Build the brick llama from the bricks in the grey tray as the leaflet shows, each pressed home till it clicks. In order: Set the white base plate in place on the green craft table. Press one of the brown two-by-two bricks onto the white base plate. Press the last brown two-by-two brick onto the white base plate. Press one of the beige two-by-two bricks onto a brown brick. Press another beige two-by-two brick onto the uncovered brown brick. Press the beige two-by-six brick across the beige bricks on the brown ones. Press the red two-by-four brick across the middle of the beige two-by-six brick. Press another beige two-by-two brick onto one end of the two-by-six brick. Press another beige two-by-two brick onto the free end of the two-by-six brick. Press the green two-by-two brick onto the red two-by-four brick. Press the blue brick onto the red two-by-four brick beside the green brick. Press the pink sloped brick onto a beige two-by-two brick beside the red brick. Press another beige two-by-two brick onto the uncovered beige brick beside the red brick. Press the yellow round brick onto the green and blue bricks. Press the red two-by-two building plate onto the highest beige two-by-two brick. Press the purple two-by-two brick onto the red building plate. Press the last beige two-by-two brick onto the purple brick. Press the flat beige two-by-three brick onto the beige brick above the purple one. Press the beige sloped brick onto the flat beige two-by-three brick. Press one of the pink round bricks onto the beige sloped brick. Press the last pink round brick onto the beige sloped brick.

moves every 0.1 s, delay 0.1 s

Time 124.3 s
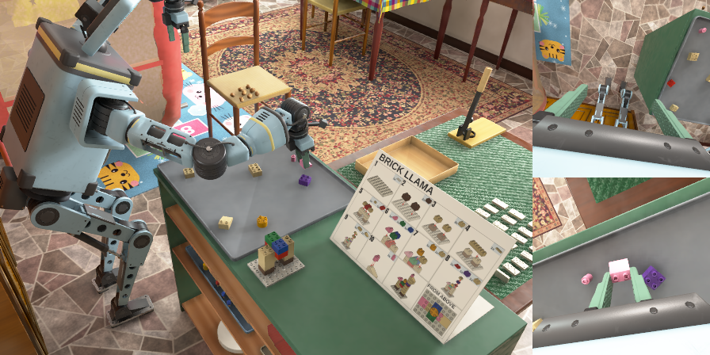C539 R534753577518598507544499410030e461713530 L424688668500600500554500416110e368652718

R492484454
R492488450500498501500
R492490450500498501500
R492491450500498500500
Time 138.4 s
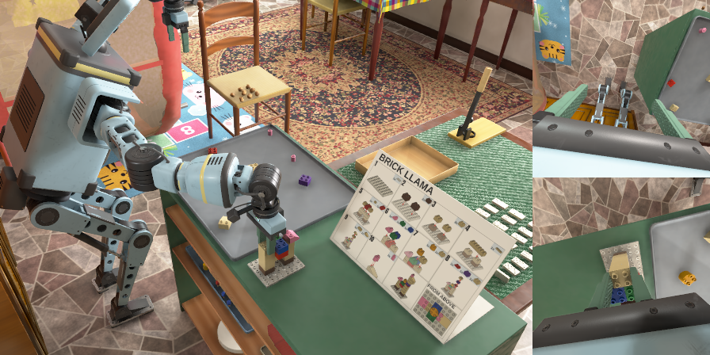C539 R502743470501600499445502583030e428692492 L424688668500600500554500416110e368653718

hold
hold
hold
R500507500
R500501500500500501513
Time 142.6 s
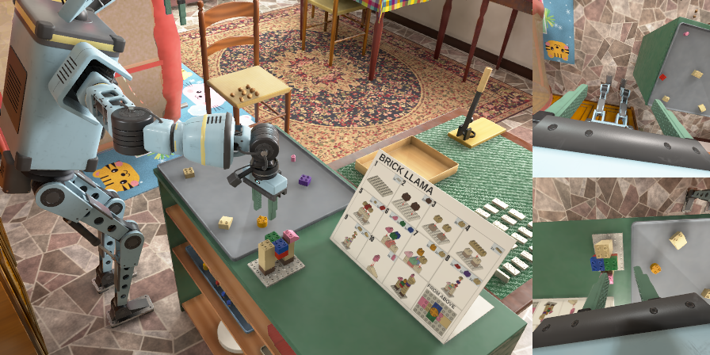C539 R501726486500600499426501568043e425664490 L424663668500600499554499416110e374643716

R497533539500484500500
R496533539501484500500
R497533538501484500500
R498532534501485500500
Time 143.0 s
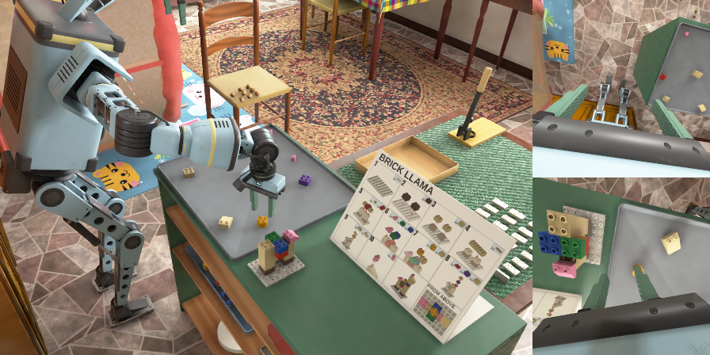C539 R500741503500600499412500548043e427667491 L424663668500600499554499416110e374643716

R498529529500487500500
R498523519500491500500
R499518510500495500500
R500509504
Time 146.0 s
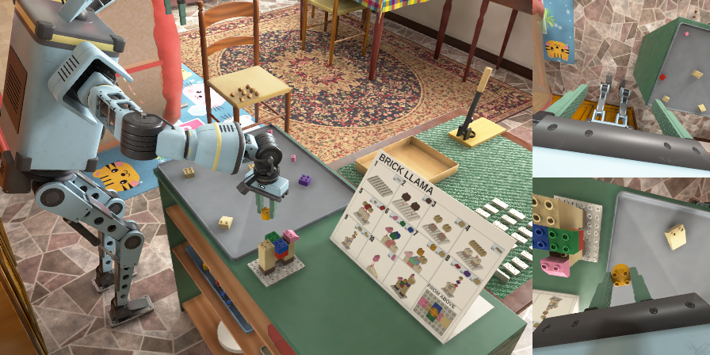C539 R503739497500600500419500559030e428668492 L424663667500600499554499416110e374643716

R512482460499518500500
R511489461499516500500
R510496463500514500500
R507504474500510500500
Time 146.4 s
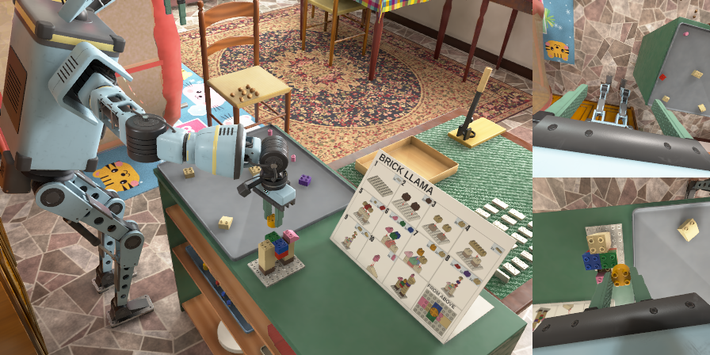C539 R507732482500600500435500576030e431671494 L424663668500600499554499416110e374643716

R503509486499506500500
R502506494
R501502497
hold
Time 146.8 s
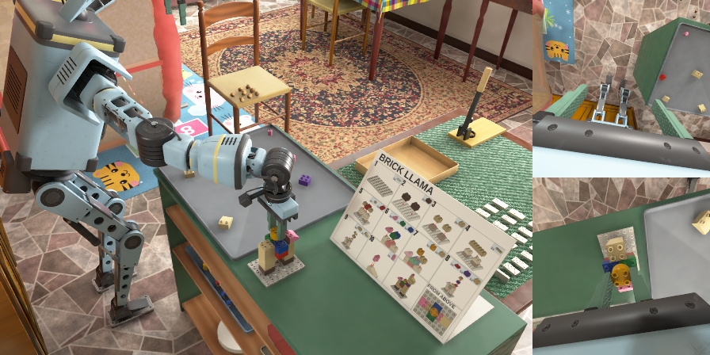C539 R509734474500600500444500583030e435676497 L424663668500600499554499416110e374643716

hold
R500500501
hold
hold
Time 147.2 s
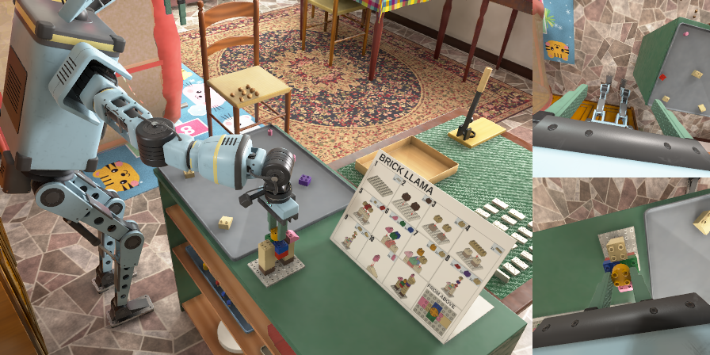C539 R509734474500600500444500583030e436676497 L424663668500600499554499416110e374643716

R500503500
R500505500500499500500
R500505500
R499504500
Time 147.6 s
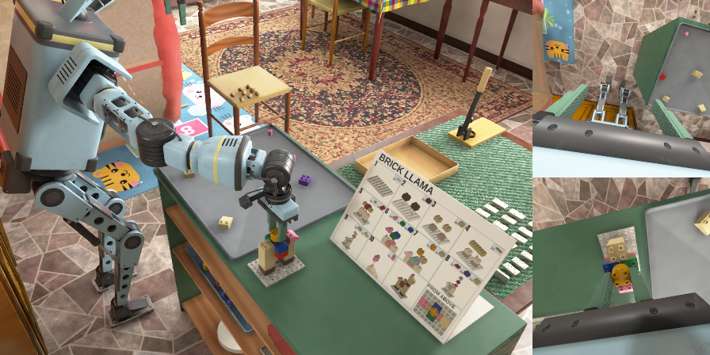C539 R509736474500600500443500582030e436677497 L424663667500600499554499416110e374643716

R499504500
R500504500
R501509500
R501516500
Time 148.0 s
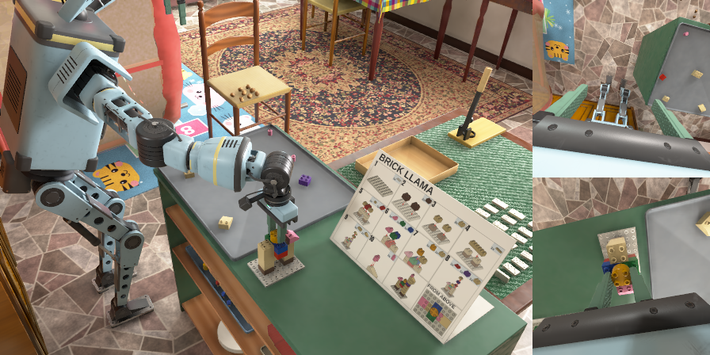C539 R509737474500600500443501582030e436677497 L424663668500600499554499416110e374643716

R501515500
hold
hold
hold
R501507501
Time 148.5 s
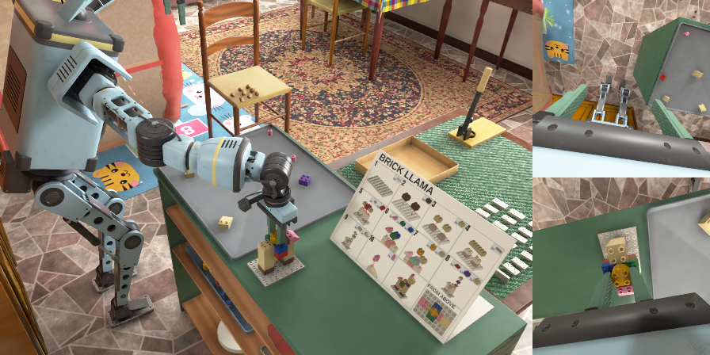C539 R509738474501600499443501582030e435677497 L423663668500600499554499416110e374643716

R501501501500500501513
R500500500
R499499500
hold
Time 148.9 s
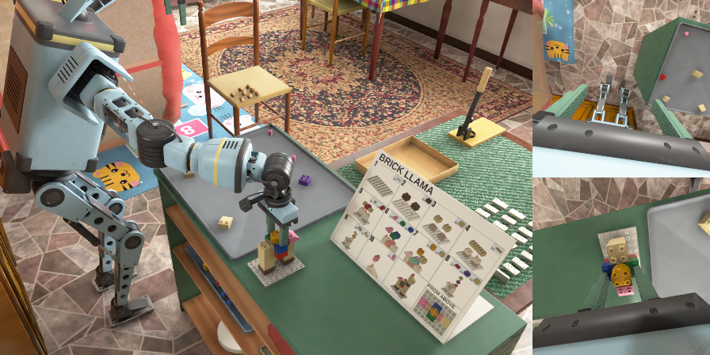C539 R509738474500600499443501582043e435677497 L424663667500600500554499416110e374643716

R500497500
R500490500
R499482503500499500497
R494481516500495500500
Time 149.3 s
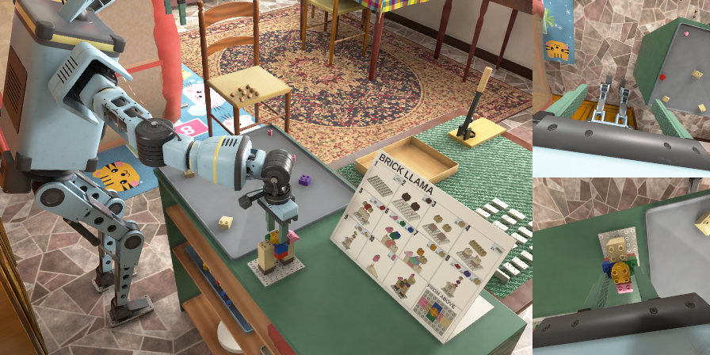C539 R509735474500600499443501582043e435676497 L424663667500600500554499416110e374643716

R487487531500492500500
R482497541500490500500e479475485
R479504546501489500500
R479508549501489501500
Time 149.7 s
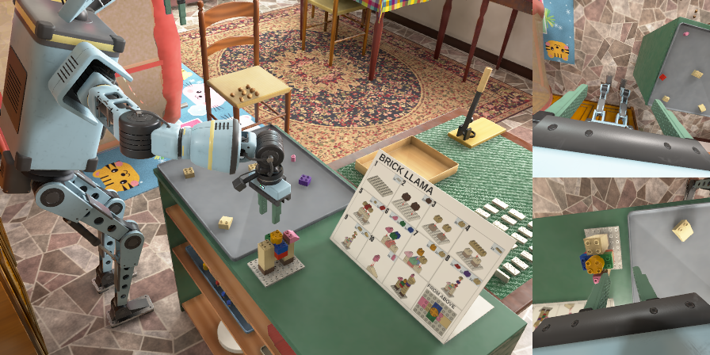C539 R502731491501600499431501573040e426665490 L424663668500600499554499416110e374643716

R479509548500490501500
R479510548500490500500
R479509548501489500500
R480509547501489500500
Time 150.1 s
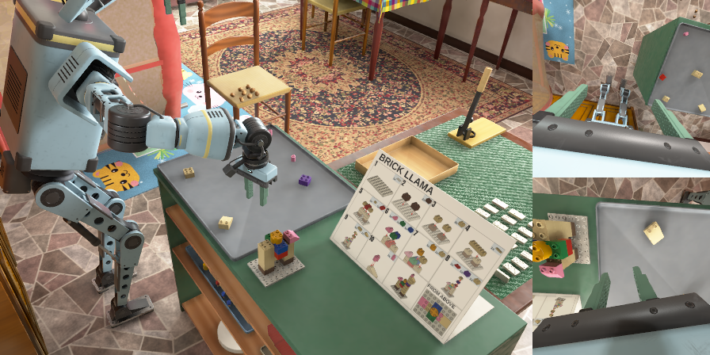C539 R493735512500600499421501561040e422661489 L424663668500600500554499416110e374643716

R480509547500489500500
R480509547500489501500
R480509547501489501500
R480509547501489500500
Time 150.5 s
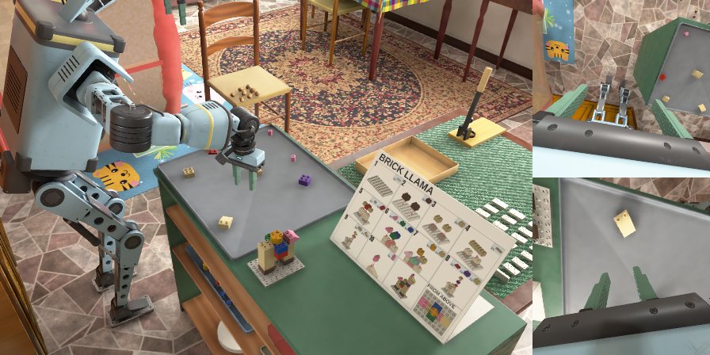C539 R485739533500600499412500547040e425663490 L424663668500600500554499416110e374643716

R479509547500489500500
R480509547500490500500
R480509547500490500500
R480508547500489500500
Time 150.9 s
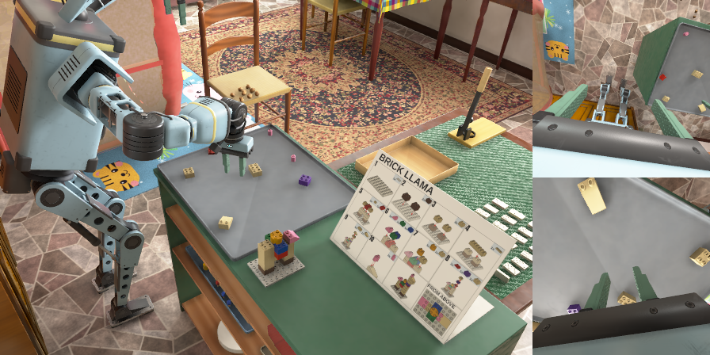C539 R477742552500600499406500534040e429669492 L424663668500600500554499416110e374643716

R481508544500490501500
R487506533501493500500
R492504520501495500500
R494502514500496500500e505519508
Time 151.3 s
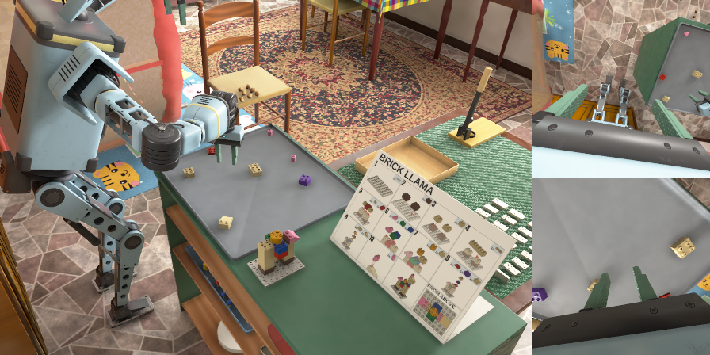C539 R470745568500600500402500521040e437681499 L424663668500600499554499416110e374643716

R494503513500497500500e503528509
R494504512500498501500e501530509
R495503512500498500500e501527510
R494502514500497500500e502525512
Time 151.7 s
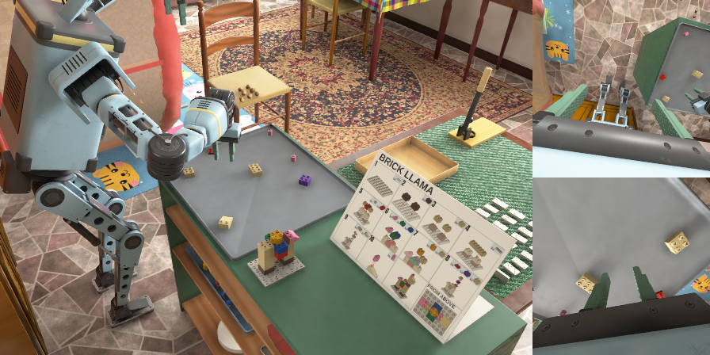C539 R468746574500600500401500517040e438692503 L424663667500600499554499416110e374643716

R489505526500494500500e505537523
R484508539500491500500e508547537
R480509547500489500500e510545545
R480509548500489500500e510535547
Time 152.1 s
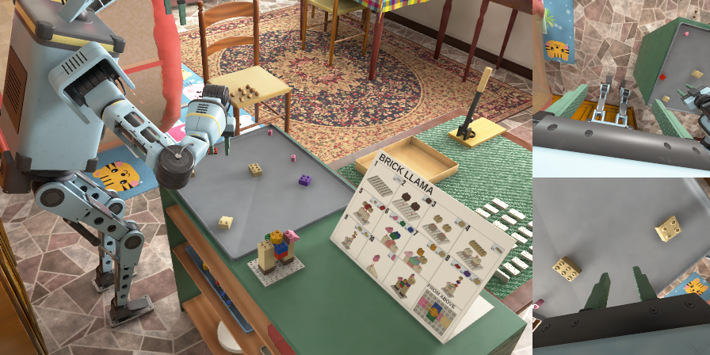C539 R461749590500600500400500504040e442712518 L424663668500600500554500416110e374643716

R482509543500490500500
R484510537500492500500
R488512526500494500500
R493513516500496500500
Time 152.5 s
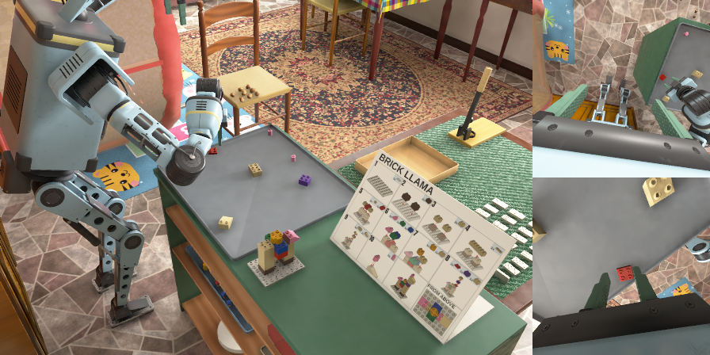C539 R455753606500600500400500492040e444720531 L424663668500600500554499416110e374643716

R497509507
hold
hold
hold
R501507500
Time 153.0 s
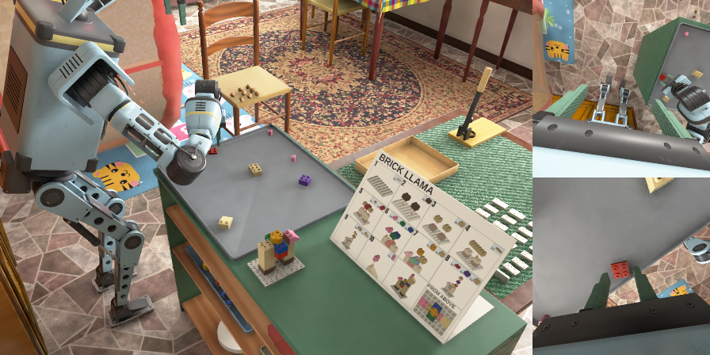C539 R454756608500600499401500490040e444723535 L424663667500600499554499416110e374643716

R502514501
R502516501
R501513500
R500509500
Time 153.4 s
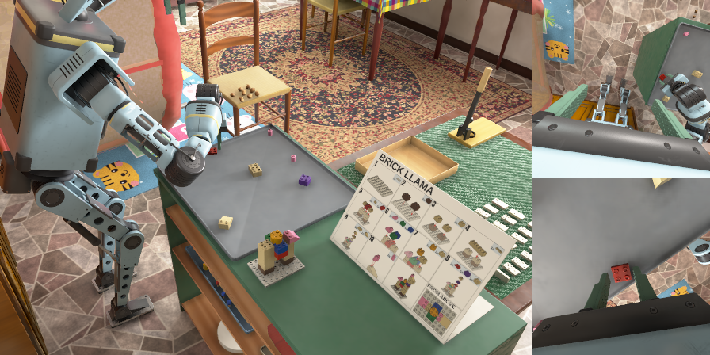C539 R454761609500600500401500490040e443724535 L424663668500600499554499416110e374643716

R500506500
hold
hold
R500500500500500500460
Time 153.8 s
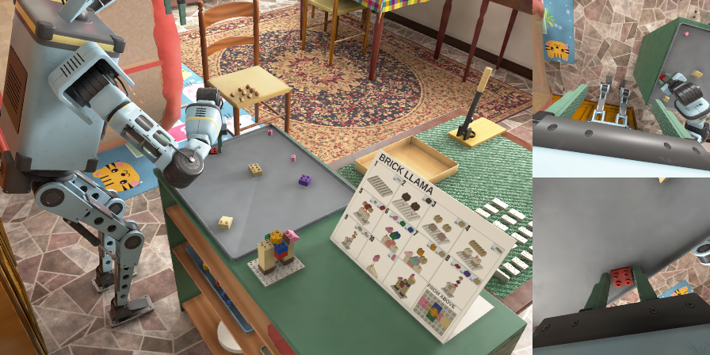C539 R454764609500600500401500489040e442725534 L424663668500600499554499416110e374643716

hold
hold
hold
hold
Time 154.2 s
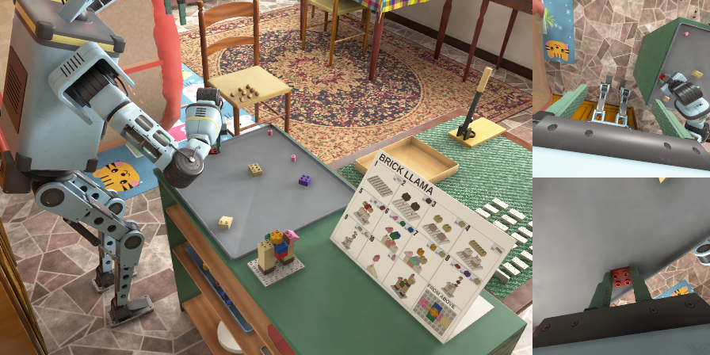C539 R454764609500600500401500489031e442725534 L424663668500600499554499416110e374643716

hold
R500489500
R501478497500501500500
R505474484500504500500
R510475470500507500500
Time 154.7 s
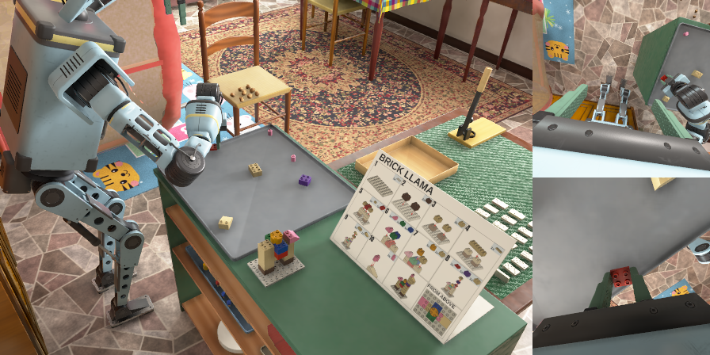C539 R455758607500600500400500491031e443724535 L424663668500600499554499416110e374643716

R514480458500510500500
R516487451500511500500
R517490449500511500500
R517491450500511500500
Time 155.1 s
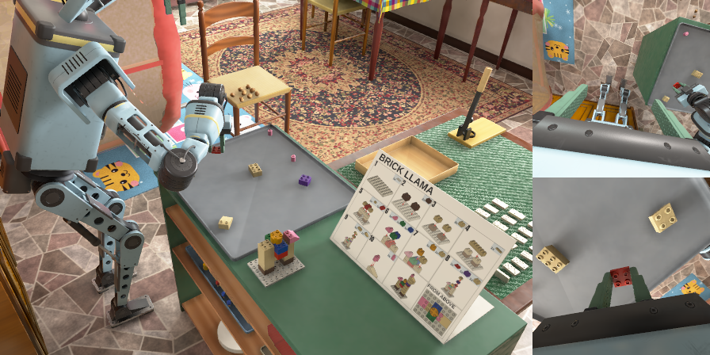C539 R462749586500600500400500508031e439711514 L424663667500600499554499416110e374643716

R517491450499511500500
R517491452499511500500
R513493464500508500500
R508496476500505500500
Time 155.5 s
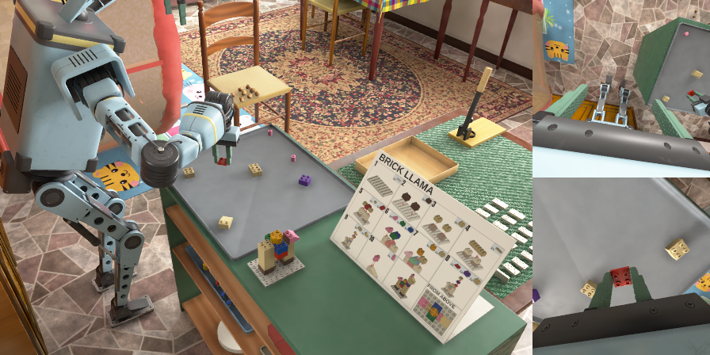C539 R468746566500600500403500523031e433690497 L424663667500600499554499416110e374643716

R506497483500504500500
R505497485500504500500e503432499
R505497484500504501500e502431504
R508496478500505501500e498443507
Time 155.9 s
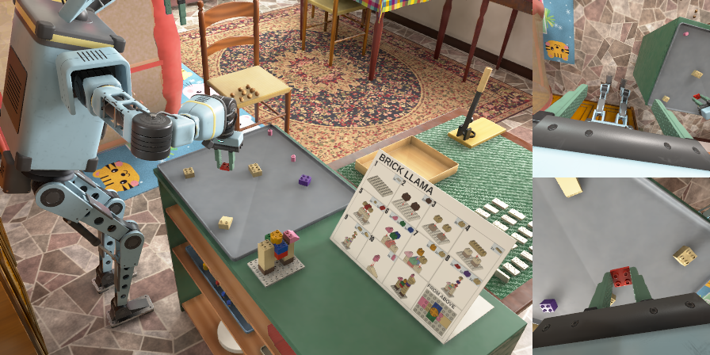C539 R471744558500600499404500529031e433664496 L424663668500600499554499416110e374643716

R513494465500508500500e490447505
R517490453500510499500e484455502
R518490448500512500500e483470499
R517491449500512500500
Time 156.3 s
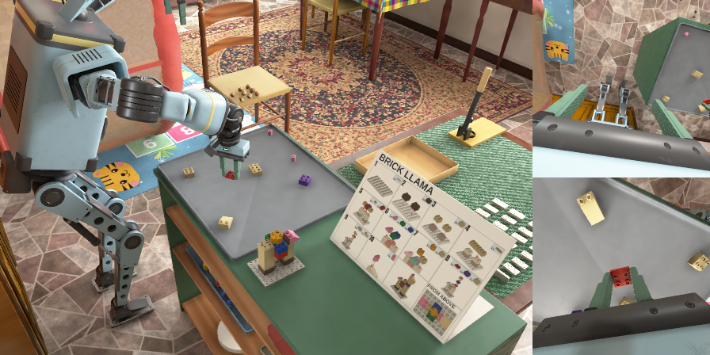C539 R476741542500600500409500541031e429647497 L424663668500600499554499416110e374643716

R517492450500511500500
R518491450500511500500
R517491450499511500500
R517491450499511500500
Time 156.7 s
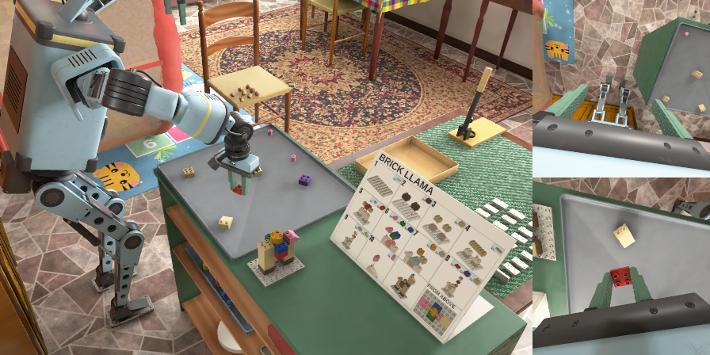C539 R485737517500600500419500558031e422641495 L424663668500600499554499416110e374643716

R518492450500511500500
R518492450500511500500
R518491450499512500500
R517491450499512500500
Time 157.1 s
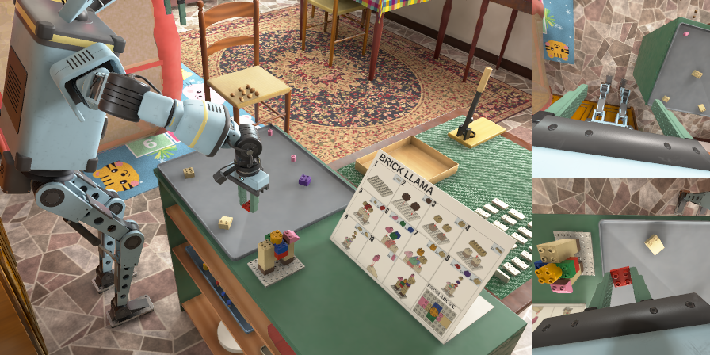C539 R491733497500600500428500570031e422644494 L424663667500600499554499416110e374643716

R517492449499511500500
R517495451500511500500
R516501456500510500500
R512508467499508500500
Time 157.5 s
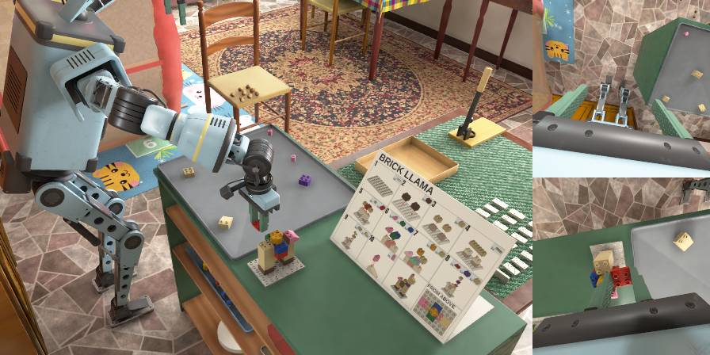C539 R499731473500600500443499582031e427656493 L424663667500600499554499416110e374643716

R506515482
R502515494
R501509499
R501502500500501500500
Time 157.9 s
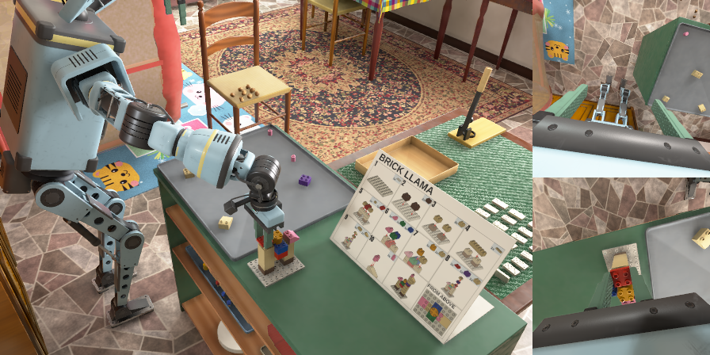C539 R500736468499600499446500584031e430662494 L424663668500600499554499416110e374643716

hold
hold
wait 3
R501503501
R502505502499500499500
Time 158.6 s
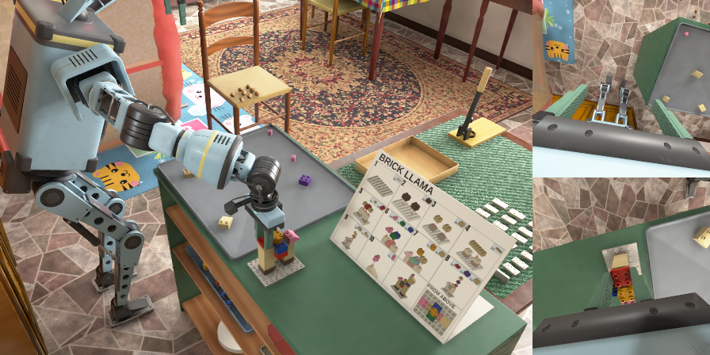C539 R501736468499600499446500584031e430663494 L424663668500600499554499416110e374643716

R502506501
R501504500
R500504500
R500504500
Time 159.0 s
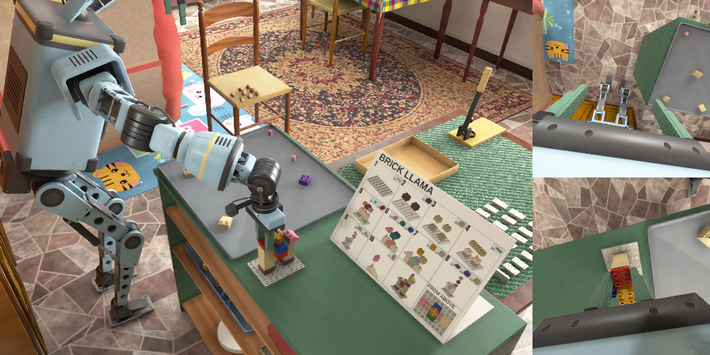C539 R501738469500600499446501584031e430664494 L424663668500600499554499416110e374643716

R500510500
R500516500
R500515500
hold
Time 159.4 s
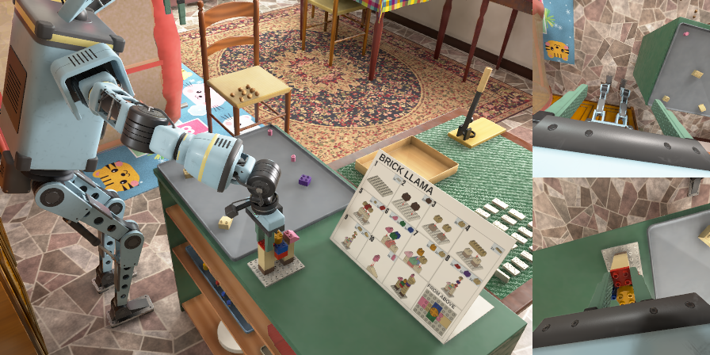C539 R501739469501600498447502584031e431665494 L423663668500600499554499416110e374643716

R500515500
hold
R500514500
R500508500
R500502500500499501512
R500500500
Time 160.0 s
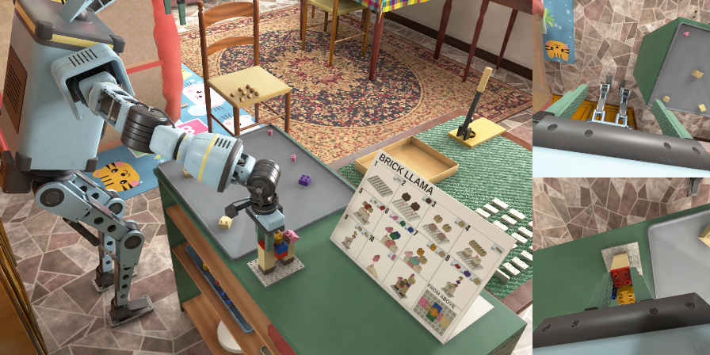C539 R501739469500600499446501584031e431665494 L424663668500600499554499416110e374643716

R500500500500500500500
hold
R500497500
R500489500
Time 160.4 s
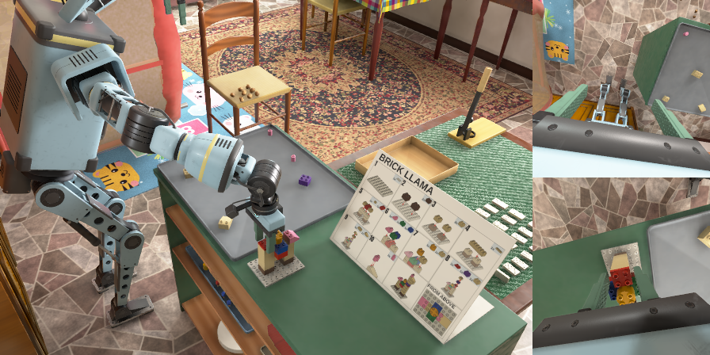C539 R501739469500600499446501584043e430665494 L424663668500600499554499416110e374643716

R501480502
R505476515501497499500
R510479530501495498500
R514489542501493498500
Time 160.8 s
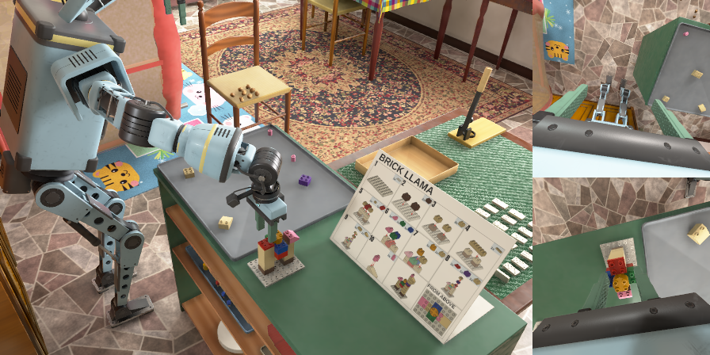C539 R503731473501600500444501583043e430661494 L424663667500600500554499416110e374643716

R516500548502492498500
R516508548502492498500e508513503
R516510546502493498500e510525503
R513510540502494498500e508550501
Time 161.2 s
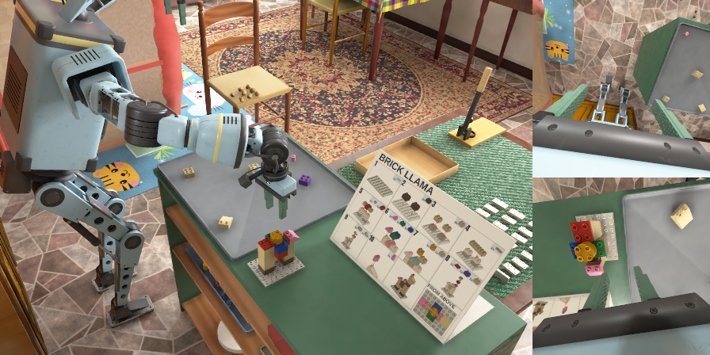C539 R511732496504600502434501575043e432665495 L424663668500600500554499416110e374643716

R511509531501495498500e506567505
R512507529501496498500e510555513
R511513533501495499500e514540518
R516509542502493498500e516527522
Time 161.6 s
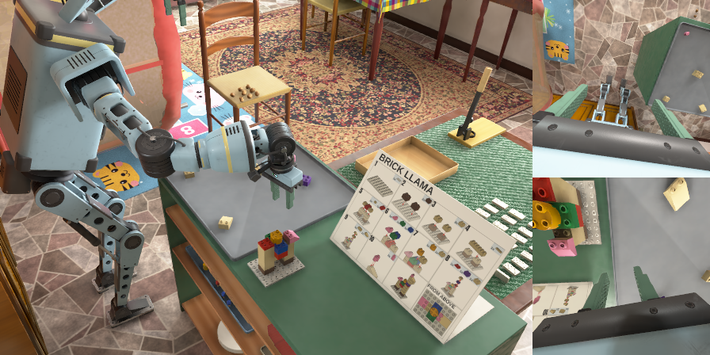C539 R516736511506600505428501570043e436688500 L424663667500600500554499416110e374643716

R515514549502492499500
R517514551502492498500
R517515550502492498500
R517514549503492498500
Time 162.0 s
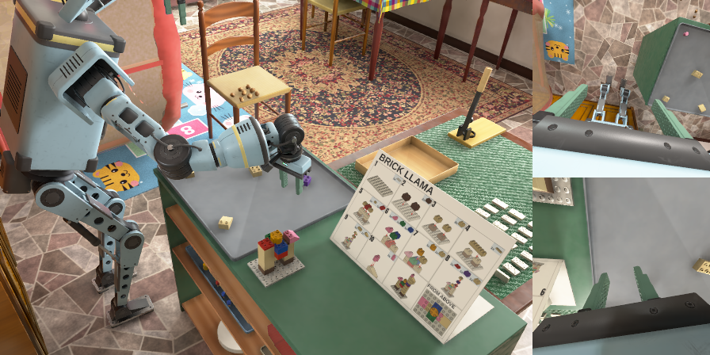C539 R524742533508599509420501560043e445698512 L424663668500600500554499416110e374643716

R516514550503492498500
R516515550503492498500
R516515547502492499500
R514514543502493499500
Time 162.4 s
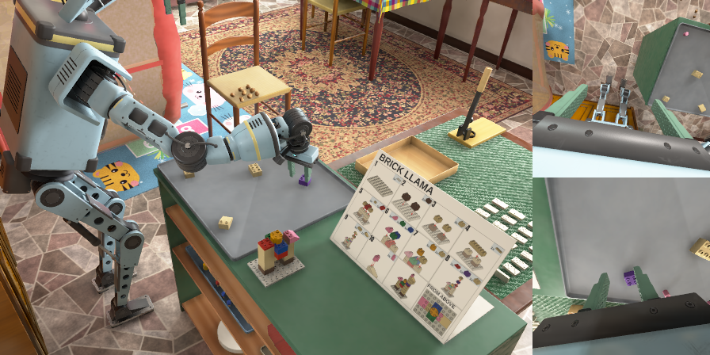C539 R530747552508599513414500551043e450703524 L424663668500600500554499416110e374643716

R511514534502494499500
R507515521501496499500
R503512510
R501506503
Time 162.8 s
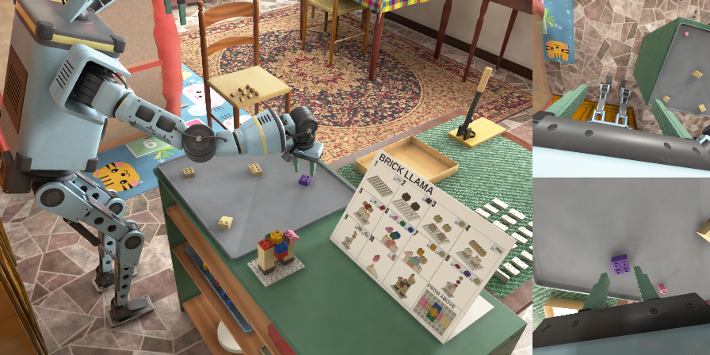C539 R534754565508598516410501544043e455705537 L424663668500600500554499416110e374643716

hold
hold
hold
R500507499501500500500
R500514499
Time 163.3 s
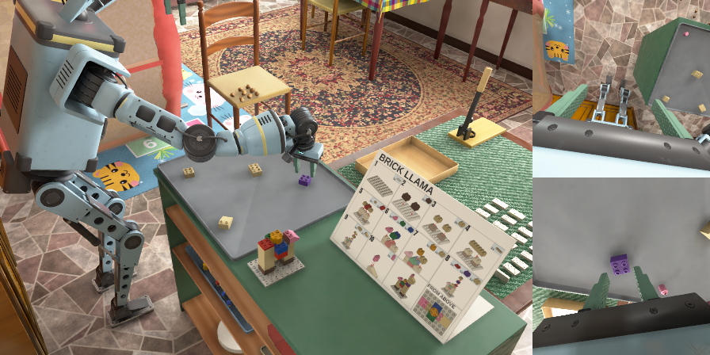C539 R535754565509598516410501544043e455705537 L424663668500600499554499416110e374643716

R500516500
R500513501
R500510500
R500506500
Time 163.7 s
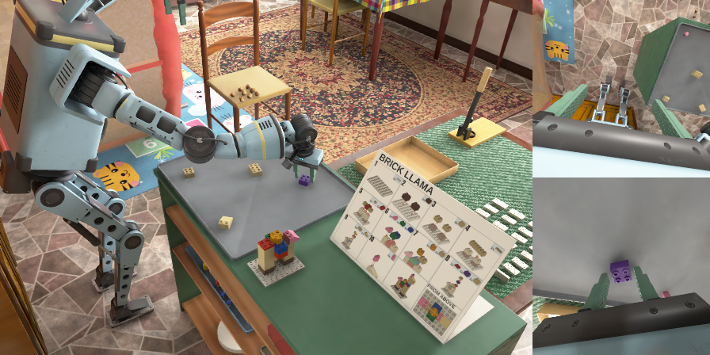C539 R534761565508598517410500544043e455707539 L424663668500600499554499416110e374643716

hold
hold
R500500500500500500460
R500500500500500500460
